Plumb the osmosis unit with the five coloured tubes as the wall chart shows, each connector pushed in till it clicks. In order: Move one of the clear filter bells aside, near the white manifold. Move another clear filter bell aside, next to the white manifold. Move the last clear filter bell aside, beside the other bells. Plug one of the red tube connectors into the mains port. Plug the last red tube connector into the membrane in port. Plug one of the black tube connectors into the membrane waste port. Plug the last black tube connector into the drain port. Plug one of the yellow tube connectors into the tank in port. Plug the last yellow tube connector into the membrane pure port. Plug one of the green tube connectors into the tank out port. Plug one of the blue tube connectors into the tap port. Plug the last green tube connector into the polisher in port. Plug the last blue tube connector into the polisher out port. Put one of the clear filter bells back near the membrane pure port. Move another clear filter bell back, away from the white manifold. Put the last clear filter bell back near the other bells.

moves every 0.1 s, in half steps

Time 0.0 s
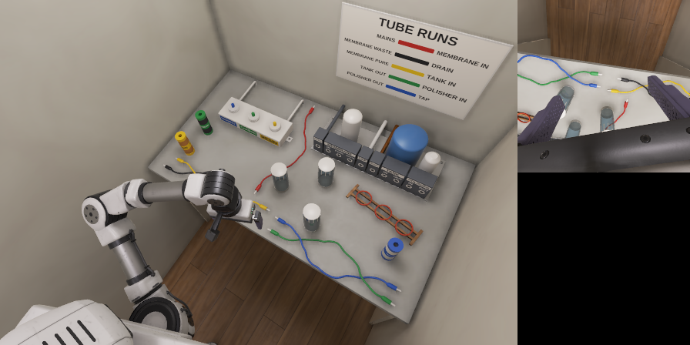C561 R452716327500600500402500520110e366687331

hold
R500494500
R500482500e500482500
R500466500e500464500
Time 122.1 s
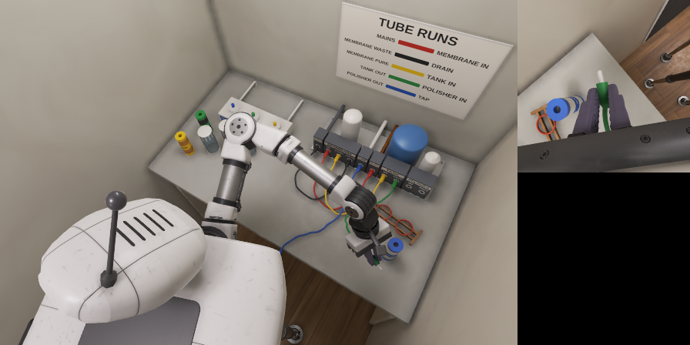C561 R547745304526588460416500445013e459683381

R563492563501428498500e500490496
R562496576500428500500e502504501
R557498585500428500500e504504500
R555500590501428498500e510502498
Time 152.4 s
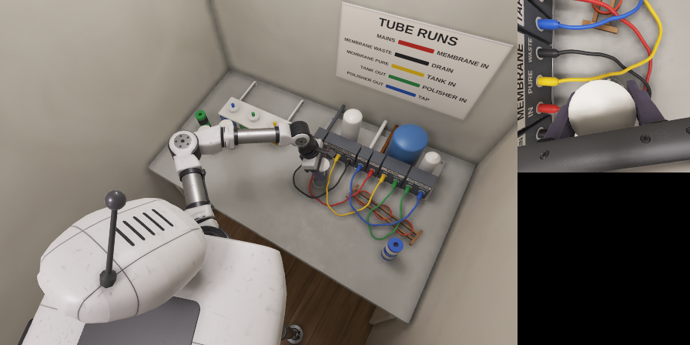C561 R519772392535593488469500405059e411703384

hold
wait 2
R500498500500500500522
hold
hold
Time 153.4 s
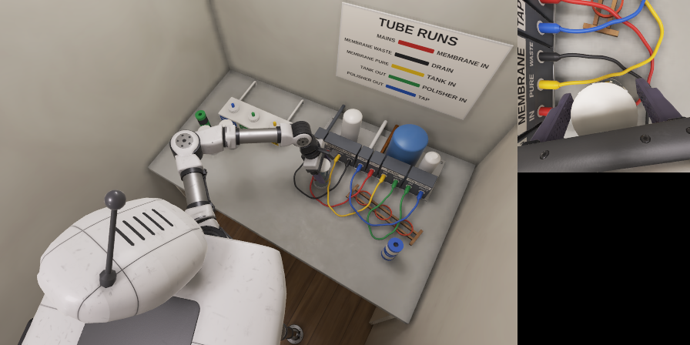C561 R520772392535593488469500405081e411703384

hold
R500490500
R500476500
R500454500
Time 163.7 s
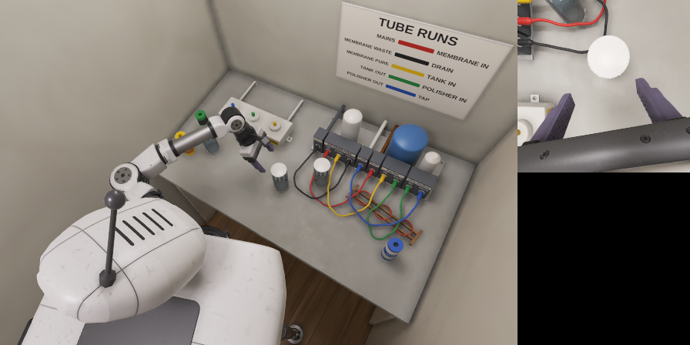C561 R466756401536592486464500407081e370702358

R403504560501510503500
R402504562501510503500
R404504563500510500500
R404504563500508500500
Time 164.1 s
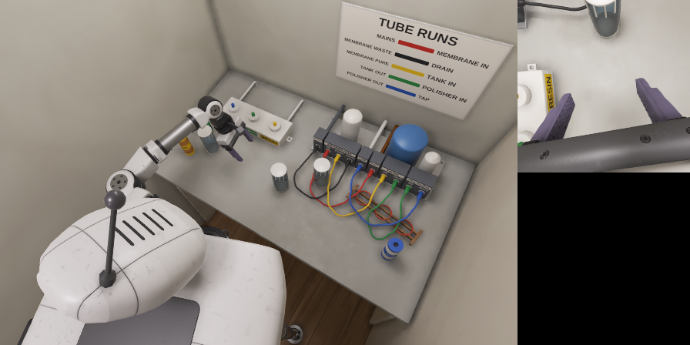C561 R443756416534592483457500410081e366706354

R404502563502508501500
R404502563501510503500
R404502563499510502500
R405504561499510502500
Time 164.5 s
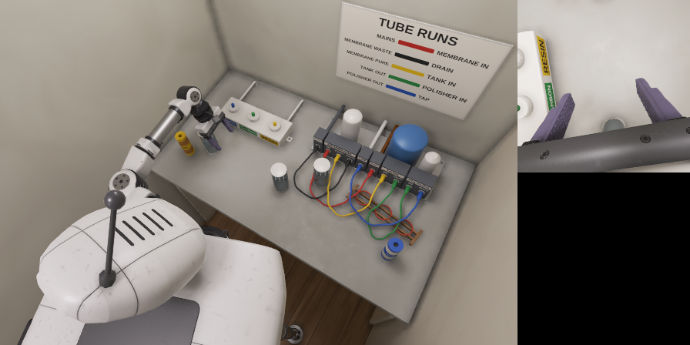C561 R425757428533593481451500413081e368707356

R413504558502510501500
R423502550502508501500
R443502537
R461502526501504503500
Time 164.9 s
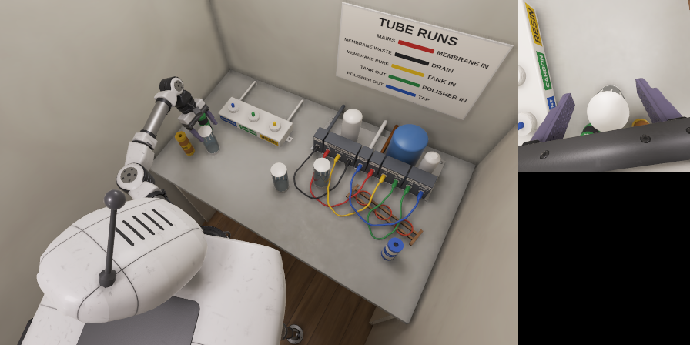C561 R409757438532592480446500416081e373707361

R482502514
R496500505
hold
hold
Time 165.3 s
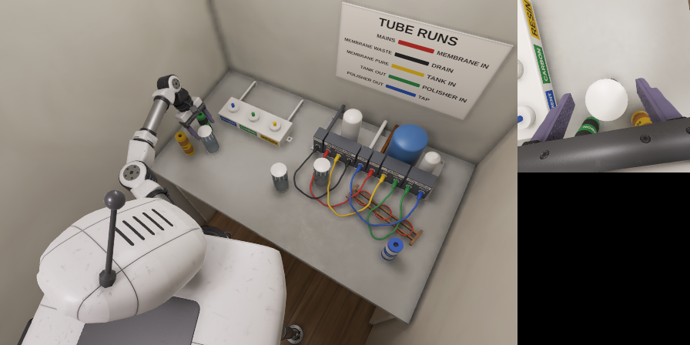C561 R406757440531593480445500416081e374707363

R499518502
R499538502
R500552500
R500554500
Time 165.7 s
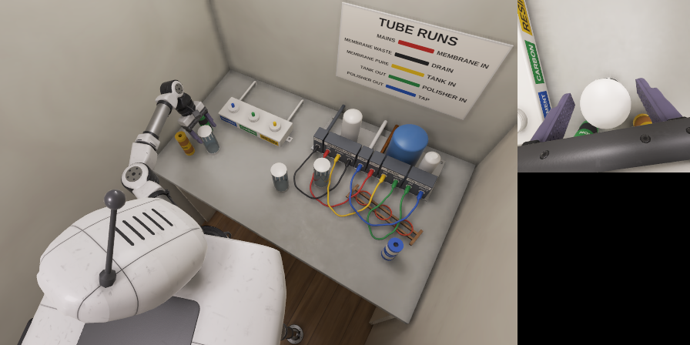C561 R406765440531593480445500416081e374710363

R498550499
R500542500
R500524500
R500508500
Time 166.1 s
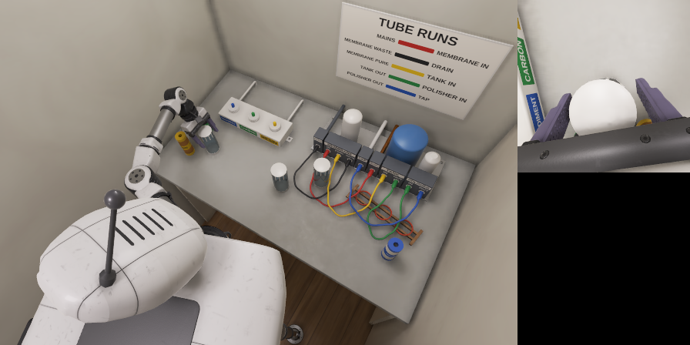C561 R406773440531593480445500416081e374714363

hold
R500500500500500500473
hold
hold
hold
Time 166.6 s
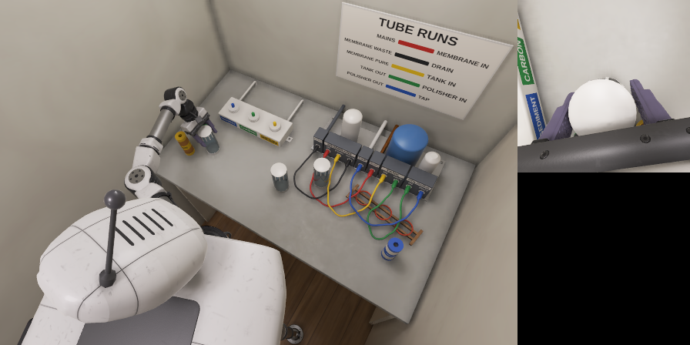C561 R406773440531593480445500416060e374714363

hold
hold
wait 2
R504484495
R511468485
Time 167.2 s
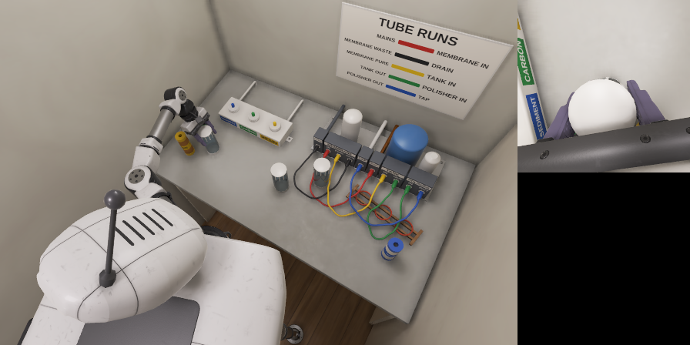C561 R406772440531593480445500416060e374714362

R527458462
R543462436
R557474416e455484446
R567486405499500497500e458490445
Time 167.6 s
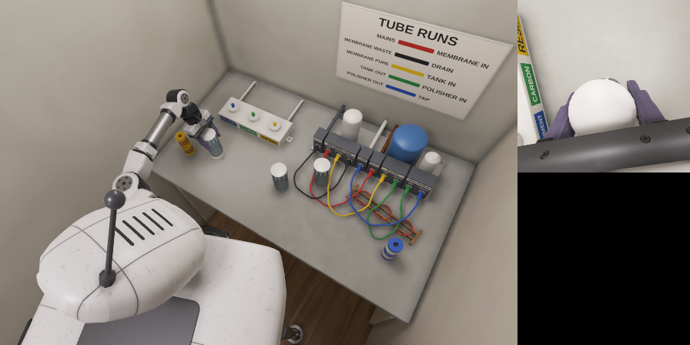C561 R414764428530593480445500416060e366710354

R569494402e463496447
R569498402
R570498403
R570498403
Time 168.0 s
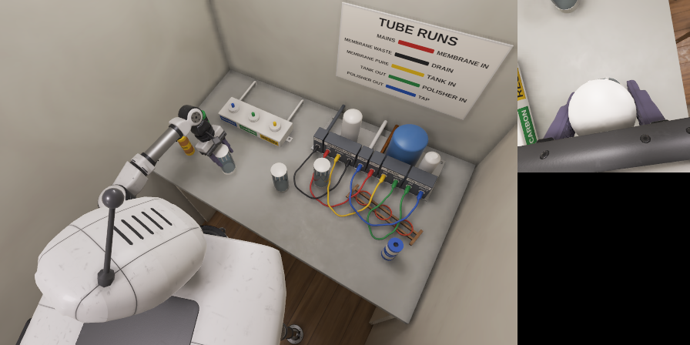C561 R429764407531593480445500416060e359710344

R569498402
R570500403
R574500404
R578500409
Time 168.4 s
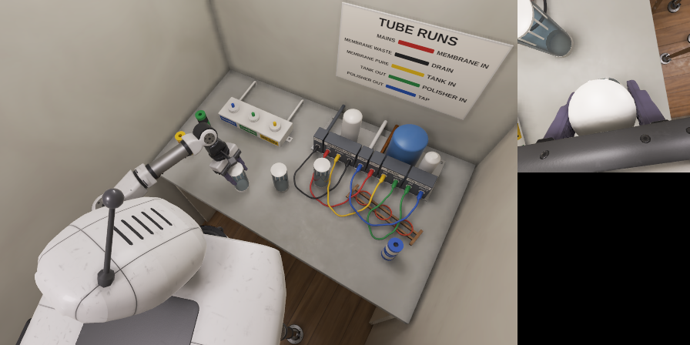C561 R443764386531593480445500416060e356709339

R584500416
R590502421
R595504430
R601504437
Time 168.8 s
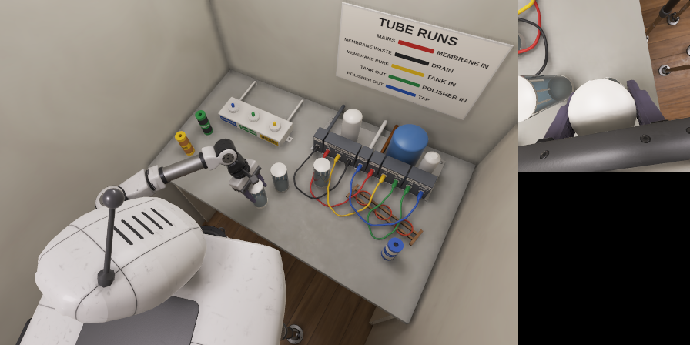C561 R461764369531593480445500416060e360708345

R605504446
R607504451
R608504454
R608504454
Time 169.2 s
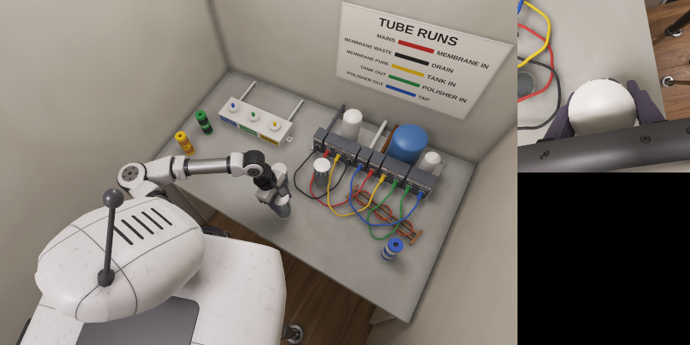C561 R484765358531593479445500416060e375706364

R603504456e603486582
R594504460
R574502471
R549500481
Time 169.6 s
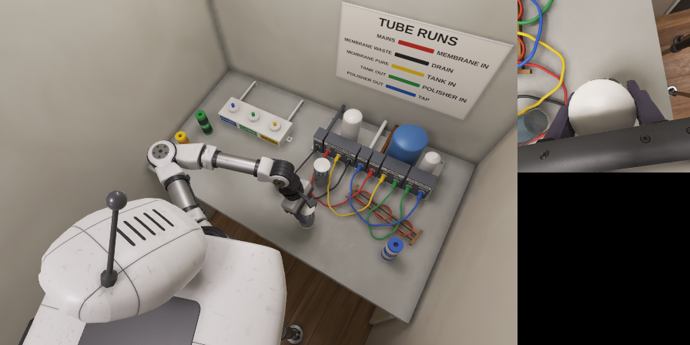C561 R503766349531593479445500416060e396704378

R524500491
hold
hold
hold
hold
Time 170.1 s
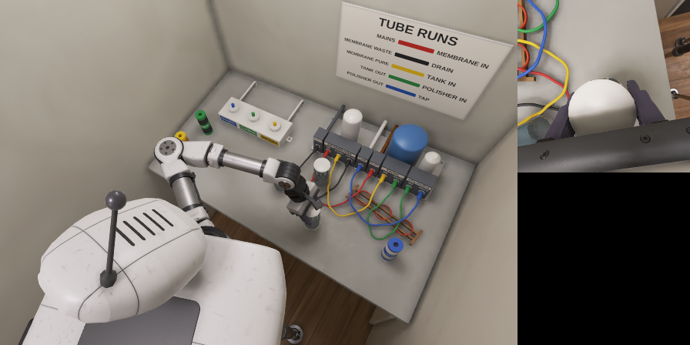C561 R506766348532593479445500416060e400704380

R498512499
R498522499
R498528499
R500526500500500500521
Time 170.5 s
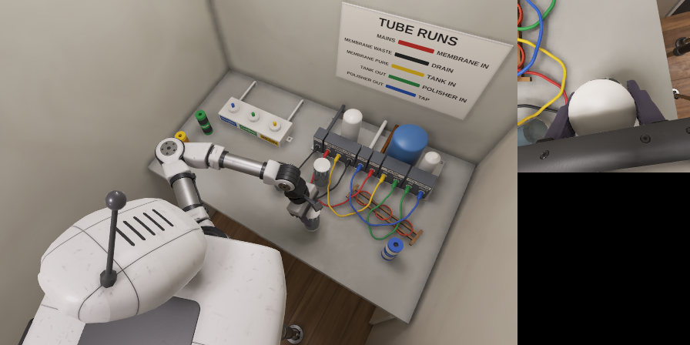C561 R506770348532593479445500416060e400706380

R500516500
hold
hold
hold
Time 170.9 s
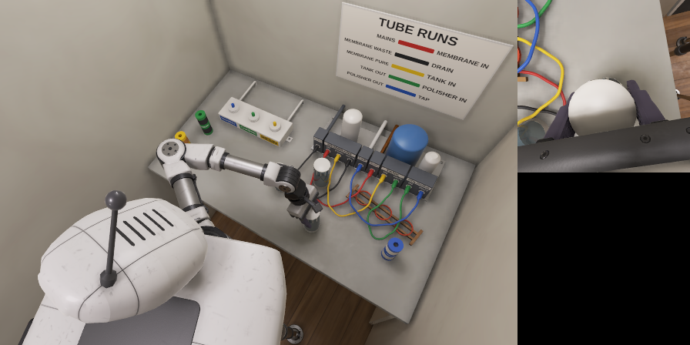C561 R506773348532593479445500416060e400707380

hold
hold
hold
hold
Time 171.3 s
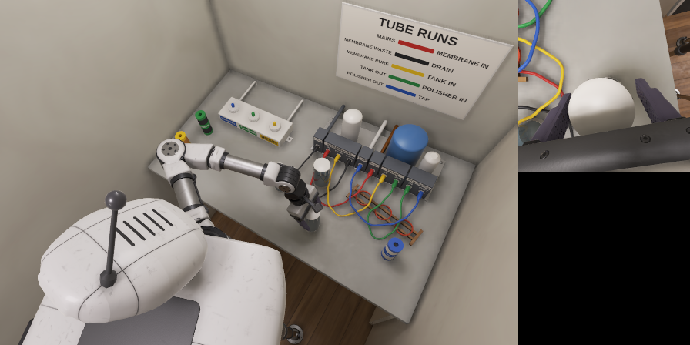C561 R506772348532593479445500416081e400707380

hold
R500498500
R500484500
R500466500
R500444500
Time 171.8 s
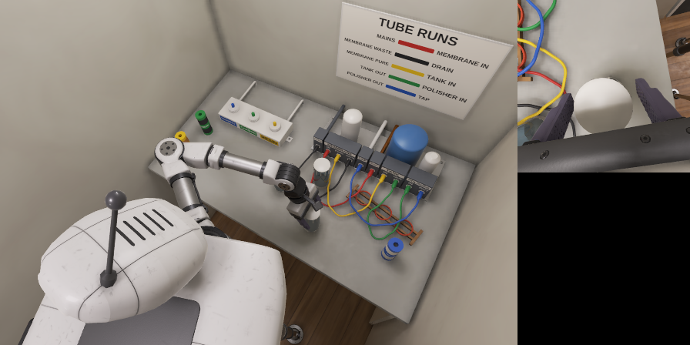C561 R506767348532593479445500416081e399705380

R500432500
R500438500
R500456500
R502476501
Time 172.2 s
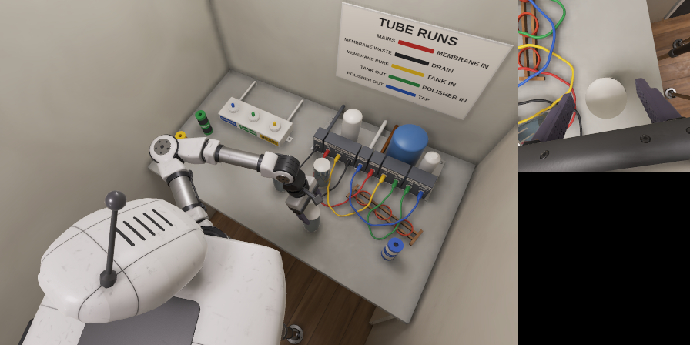C561 R506756348532593480445500416081e399699379

hold
R500500500
hold
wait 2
R500486500
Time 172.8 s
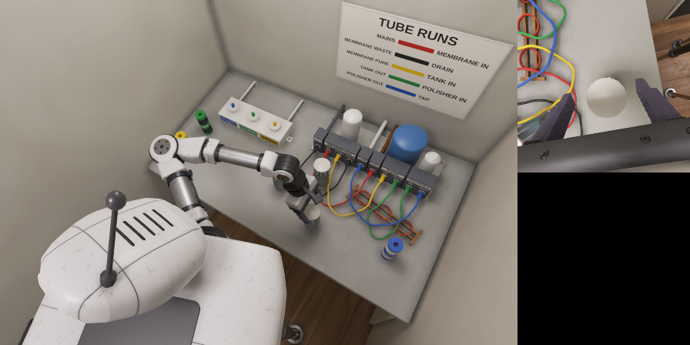C561 R506755348532593479445500416081e399699379

R500468500
R502446496
R504432491
R506428478
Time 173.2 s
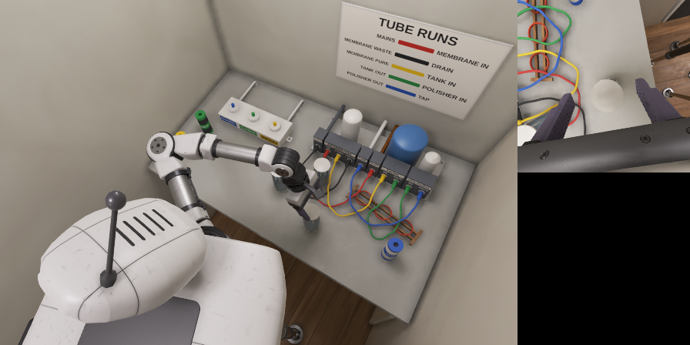C561 R506743346532593479445500416081e399694378

R510430465
R513438453
R518446449
R514460456
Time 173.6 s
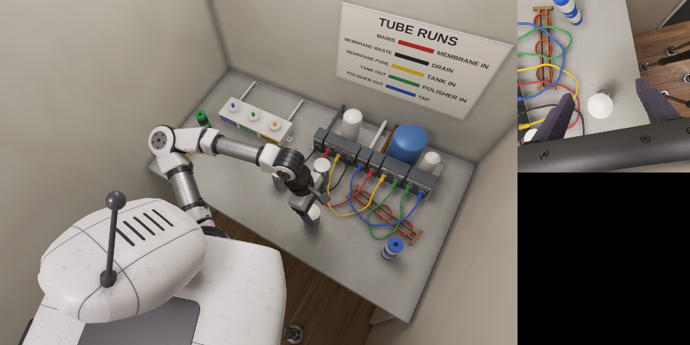C561 R509730336532593480445500416081e405686379

R510474469
R505488485
R503496495
hold
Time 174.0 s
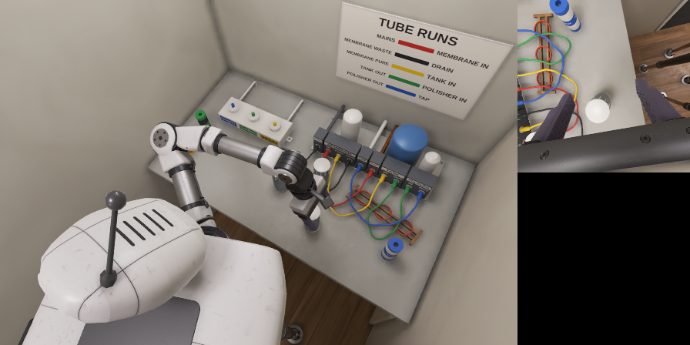C561 R510728333532593479445500416081e407683379

hold
hold
hold
hold
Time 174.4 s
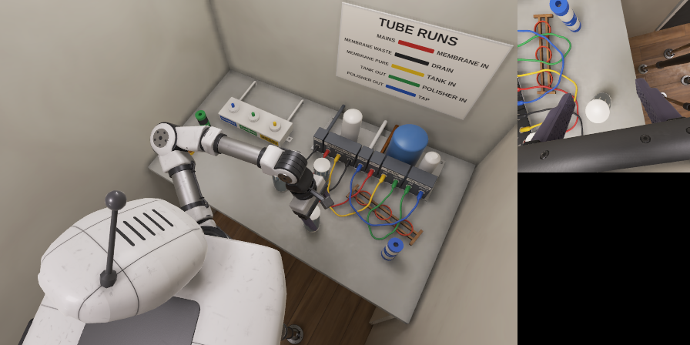C561 R510728333532593479445500416081e407683379

hold
hold
hold
hold
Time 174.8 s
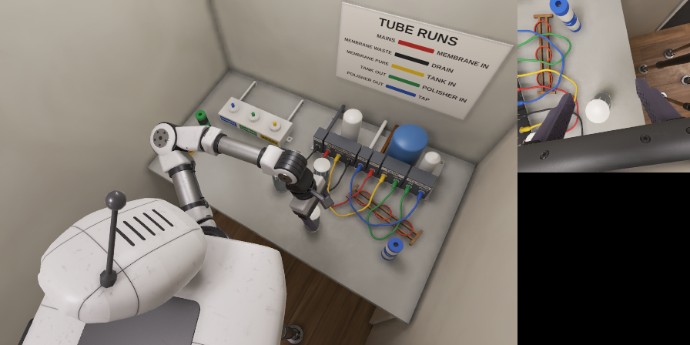C561 R510728333532593479445500416081e407683379

done
